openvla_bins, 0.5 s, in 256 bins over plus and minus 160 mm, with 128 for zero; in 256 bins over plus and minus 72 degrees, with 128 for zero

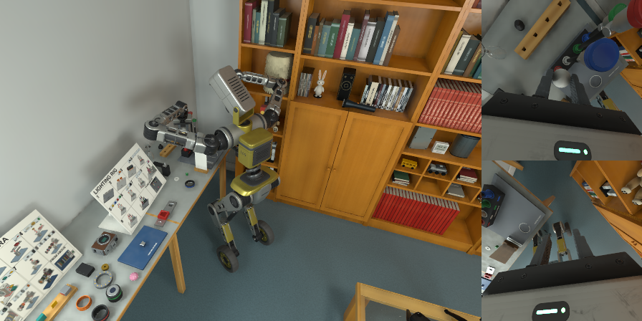R -24 -381 1953, -3 79 62, 82 -33 47, 42. L -368 -203 1848, -9 53 85, 98 -9 16, 34. Base. Camera 1227, 3 -78 -62

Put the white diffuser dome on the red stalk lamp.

128 128 128 128 128 128 98 128 127 128 128 128 128 120 128 128 128
